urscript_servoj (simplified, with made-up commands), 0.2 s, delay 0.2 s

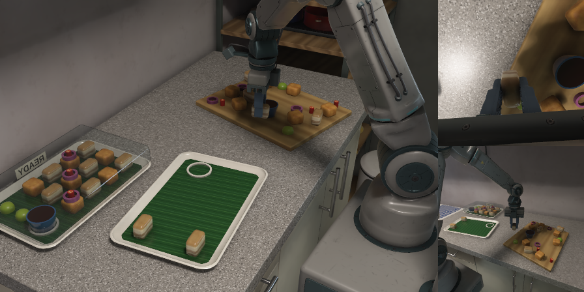R joints -24 24 -52 115 24 52 -59, 469 -139 82, 0 -1 -100, 31 -95 1, 23. Torso joints 518. Camera -81 850 682, 48 -70 -53, -82 -57 0
servoj([-0.4123, 0.4261, -0.8996, 2.0076, 0.4155, 0.9000, -1.0244])
rq_move(202)
set_torso([0.518])

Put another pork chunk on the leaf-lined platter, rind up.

servoj([-0.6039, 0.3255, -0.8697, 2.0994, 0.3194, 0.8484, -1.0626])
rq_move(207)
